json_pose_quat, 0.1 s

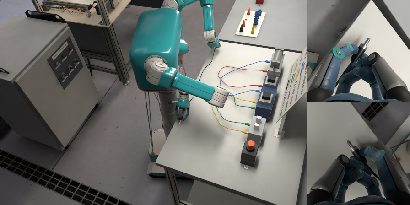R 115 -237 35, -14 -52 -84, 24 81 -54, 0, tips 0 16 97, 11 0 125, 0 -17 71, -12 0 125. L 316 413 36, 18 51 -84, 26 80 54, 0, tips 0 -17 97, 10 0 124, 0 16 71, -12 0 126. Base. Camera 319 -1294 1437, -21 63 -75, 98 13 -16
{"right": {"position": [0.115, -0.237, 0.035], "rotation": [0.035, -0.136, -0.950, 0.280], "gripper": 0.000, "thumb": [0.000, 0.016, 0.097], "index": [0.011, 0.000, 0.125], "middle": [0.000, -0.017, 0.071], "ring": [-0.012, 0.000, 0.125]}, "left": {"position": [0.316, 0.413, 0.036], "rotation": [0.049, 0.152, 0.947, 0.279], "gripper": 0.000, "thumb": [0.000, -0.017, 0.097], "index": [0.010, 0.000, 0.124], "middle": [0.000, 0.016, 0.071], "ring": [-0.012, 0.000, 0.126]}, "base": [0.000, 0.000, 0.000]}

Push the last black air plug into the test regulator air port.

{"right": {"position": [0.141, -0.241, 0.065], "rotation": [0.022, -0.090, -0.955, 0.281], "thumb": [0.000, 0.024, 0.085], "index": [0.001, 0.000, 0.120], "middle": [0.000, -0.017, 0.079], "ring": [-0.002, 0.000, 0.120]}, "left": {"position": [0.328, 0.383, 0.067], "rotation": [0.065, 0.197, 0.938, 0.278], "thumb": [0.000, -0.023, 0.085], "index": [0.001, 0.000, 0.121], "middle": [0.000, 0.017, 0.079], "ring": [-0.004, 0.000, 0.122]}}
